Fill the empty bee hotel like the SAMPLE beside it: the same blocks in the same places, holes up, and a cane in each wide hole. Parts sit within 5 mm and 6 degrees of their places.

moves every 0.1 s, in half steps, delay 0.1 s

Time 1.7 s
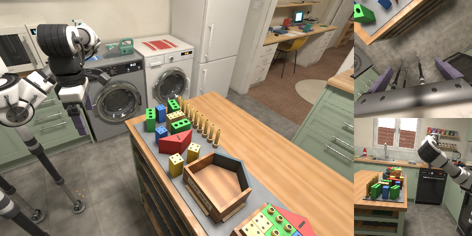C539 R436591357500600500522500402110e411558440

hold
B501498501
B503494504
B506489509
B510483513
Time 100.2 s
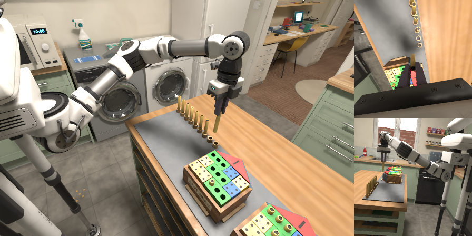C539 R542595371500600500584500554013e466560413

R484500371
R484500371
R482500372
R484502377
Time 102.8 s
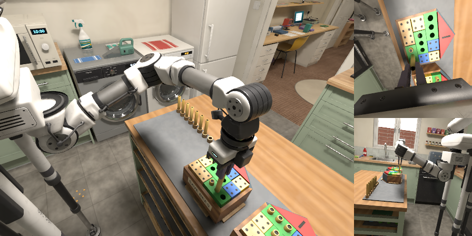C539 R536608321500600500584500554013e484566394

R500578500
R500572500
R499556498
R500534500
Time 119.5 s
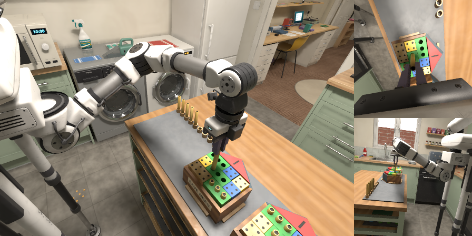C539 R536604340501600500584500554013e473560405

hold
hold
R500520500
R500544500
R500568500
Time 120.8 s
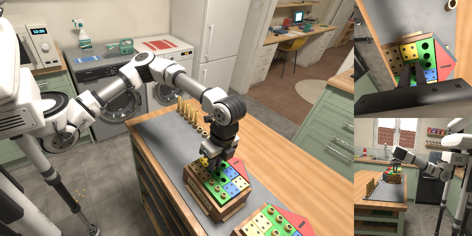C539 R536625340501600500584500554013e475569409

hold
R500500500500500500513
hold
hold
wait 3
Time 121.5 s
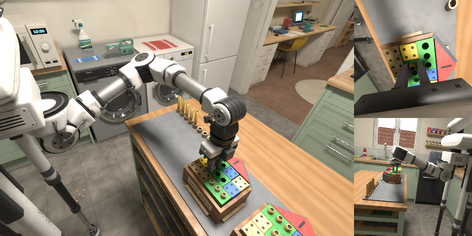C539 R536625340501600500584500554026e475569409

R500488500
R500470500
R498460509
R497466524
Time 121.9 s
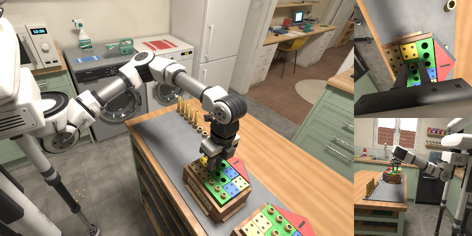C539 R536621341501600500584499554026e475567408

R496478556
R496490589
R493498613
R490500626
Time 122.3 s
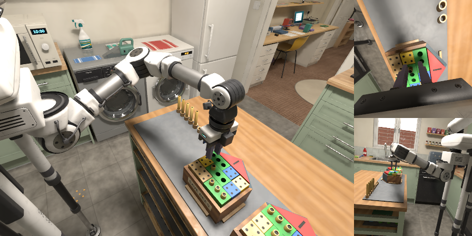C539 R535617354501600500584499554026e466567417

R490500633
R491500635
R490500633
R490500633
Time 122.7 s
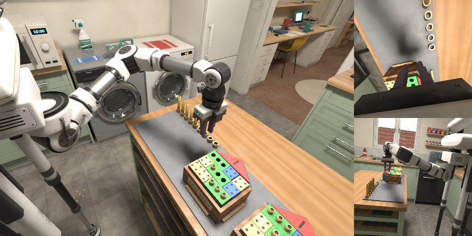C539 R533617380501600499584500553026e453570427

R492500632
R491502630
R493504615
R492508592
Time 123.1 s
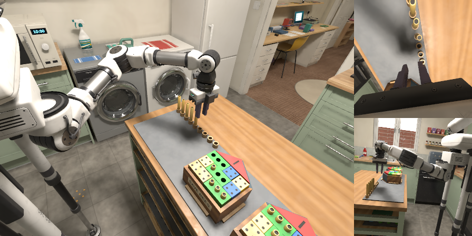C539 R531617407501600499584500554026e443573433

R495518560
R499532530
R501540510
R501536502
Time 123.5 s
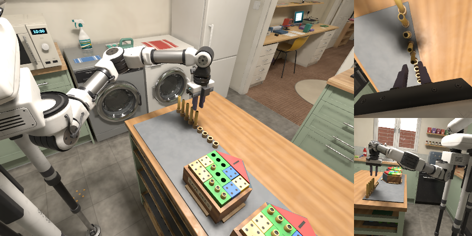C539 R530622418501600500584500554026e441576435

R499528498
R499518498
R500510500
hold
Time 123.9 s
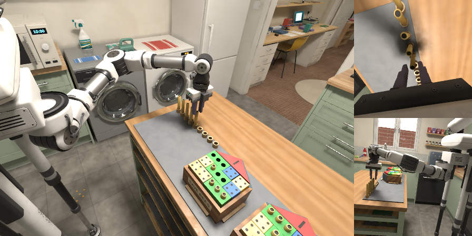C539 R530627418501600500584500554026e441578436

hold
hold
R500500500500498500481
hold
hold
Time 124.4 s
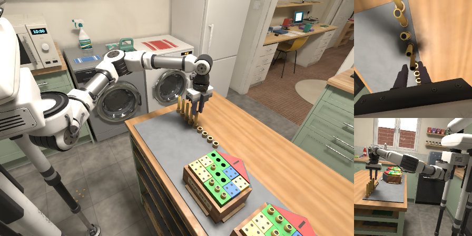C539 R530627418501600500584500554026e441578436

hold
hold
hold
R500490500
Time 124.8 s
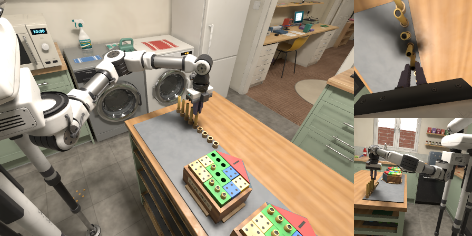C539 R530627418501600500584500554013e441578436

R500470500
R502440499
R501410498
R501394483
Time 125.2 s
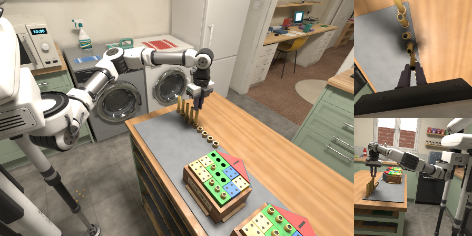C539 R530616418501600500584500554013e441573434

R503392461
R507406433
R510430403
R513456383
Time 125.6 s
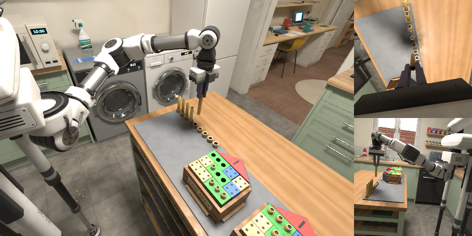C539 R531597405501600500584499554013e446563428

R514480374500502500500
R514494374
R514502373
R514502374
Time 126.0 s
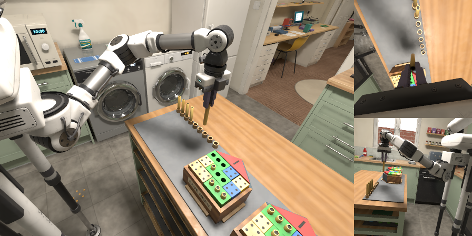C539 R534595380501600500584499554013e456559420

R514500373
R514500374e564506449
R512500375e572516442
R512502381
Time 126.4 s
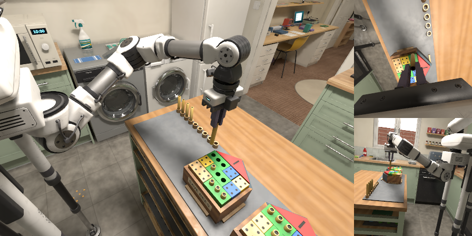C539 R537595354501600500584499554013e469559410

R511502392
R508508416
R507520446
R505530474
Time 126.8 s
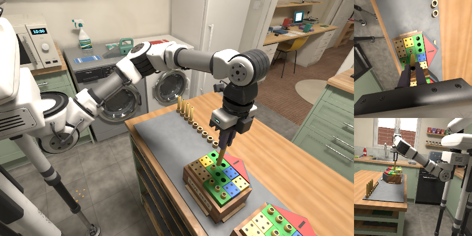C539 R539597336501600500584499554013e477559400

R502530491
R499524498
R500516500
R500510500
